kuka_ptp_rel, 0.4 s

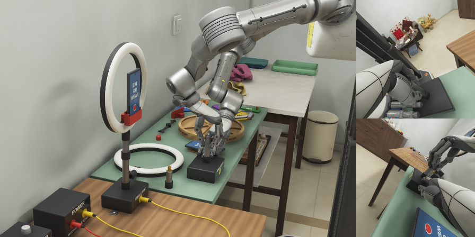R joints 56 16 -97 81 -150 18 -147, 406 150 791, 5 17 -99, 23 96 17, 40, tips 30 105 101, 29 155 104, 5 166 110, -19 156 105. L joints 62 57 -94 108 105 -74 -120, 426 285 897, 0 0 -100, 99 11 0, 11, tips 16 -37 134, 25 -64 135, 6 -65 135, -11 -59 132. Torso joints 892. Base. Camera 173 1708 1490, 23 -91 -33, -97 -26 4

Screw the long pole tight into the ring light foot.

R: PTP_REL {A1 -0.01, A2 -0.11, A3 -0.05, A4 -0.16, A5 0.02, A6 -0.05, A7 0.00}
R: GRIP(24.2)
L: PTP_REL {A1 3.97, A2 -5.85, A3 -8.44, A4 6.70, A5 -16.89, A6 -10.60, A7 -19.97}
L: GRIP(0.0)
L: SET_thumb({thumb_x -1.0, thumb_y 0.9, thumb_z -0.2})
